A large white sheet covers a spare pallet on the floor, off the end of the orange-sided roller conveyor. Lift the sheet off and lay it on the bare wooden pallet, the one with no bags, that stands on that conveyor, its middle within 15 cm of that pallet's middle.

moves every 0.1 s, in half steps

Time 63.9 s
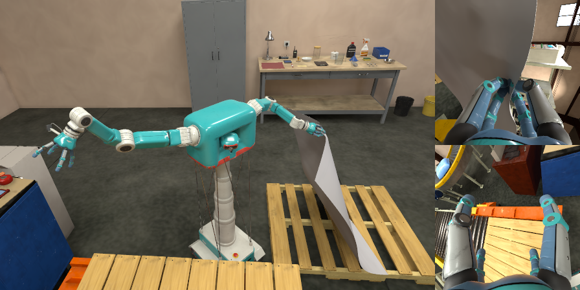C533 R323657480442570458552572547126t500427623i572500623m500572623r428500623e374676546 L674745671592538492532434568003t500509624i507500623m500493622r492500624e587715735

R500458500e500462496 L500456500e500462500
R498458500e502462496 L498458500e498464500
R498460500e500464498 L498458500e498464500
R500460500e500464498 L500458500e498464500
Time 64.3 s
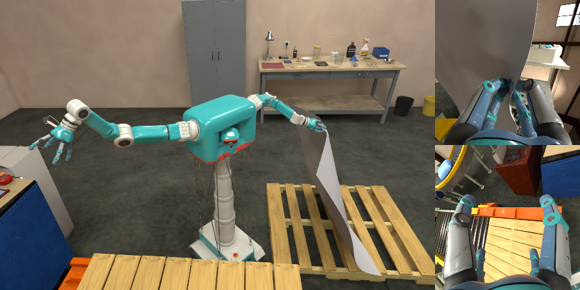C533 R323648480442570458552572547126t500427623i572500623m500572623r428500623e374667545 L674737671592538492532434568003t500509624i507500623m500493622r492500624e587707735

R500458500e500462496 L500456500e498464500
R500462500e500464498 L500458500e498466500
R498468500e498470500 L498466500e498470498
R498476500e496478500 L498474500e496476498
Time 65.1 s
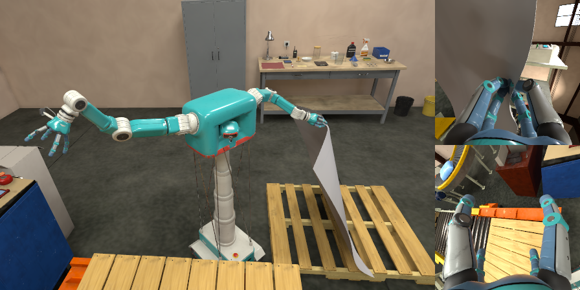C533 R323640480442570458552572547126t500427623i572500623m500572623r428500623e374658544 L674729671592538492532434568003t500509624i507500623m500493622r492500624e586697735

Lm500536463
hold
hold
hold
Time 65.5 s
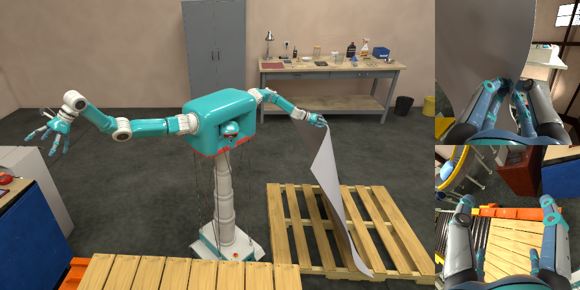C533 R323640480442570458552572547126t500427623i572500623m500572623r428500623e374658544 L674728671592538492532434568003t500509624i507500623m500493622r492500624e586697735

hold
hold
hold
hold
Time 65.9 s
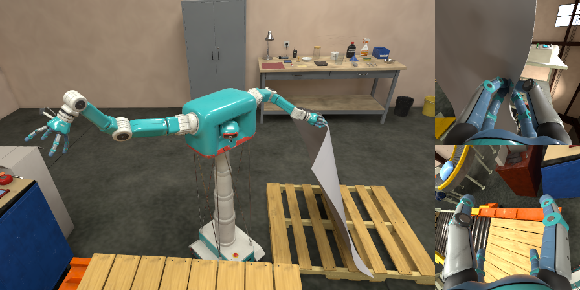C533 R323640480442570458552572547126t500427623i572500623m500572623r428500623e374658544 L674728671592538492532434568003t500509624i507500623m500493622r492500624e586697735

hold
hold
hold
hold
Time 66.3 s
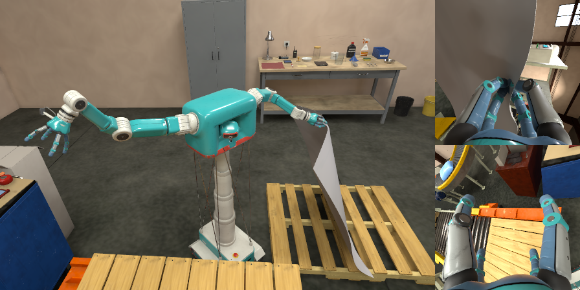C533 R323640480442570458552572547126t500427623i572500623m500572623r428500623e374658544 L674728671592538492532434568003t500509624i507500623m500493622r492500624e586697735

hold
hold
hold
hold
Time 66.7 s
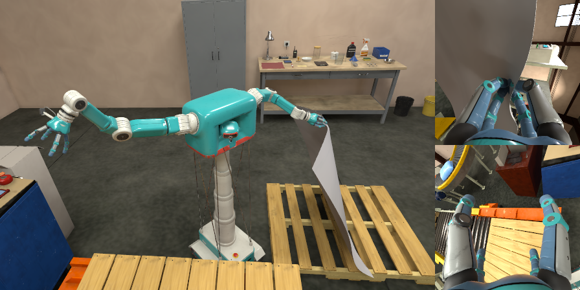C533 R323640480442570458552572547126t500427623i572500623m500572623r428500623e374658544 L674728671592538492532434568003t500509624i507500623m500493622r492500624e586697735

hold
hold
hold
hold
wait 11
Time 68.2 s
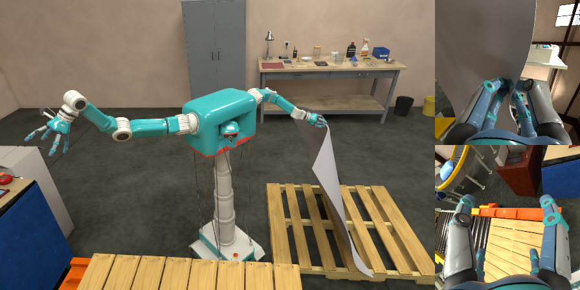C533 R323640480442570458552572547126t500427623i572500623m500572623r428500623e374658544 L674728671592538492532434568003t500509624i507500623m500493622r492500624e586697735

Le492518495
Le477550490
L500496500e467574482
Le466580475
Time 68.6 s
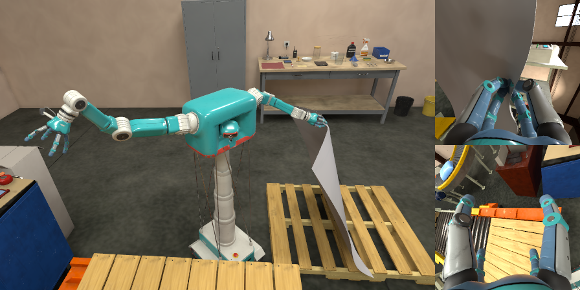C533 R323640480442570458552572547126t500427623i572500623m500572623r428500623e374658545 L674728671592538492532434568003t500509624i507500623m500493622r492500624e582706733

Le468578470
Le469576462
Le469576456
Le472570450
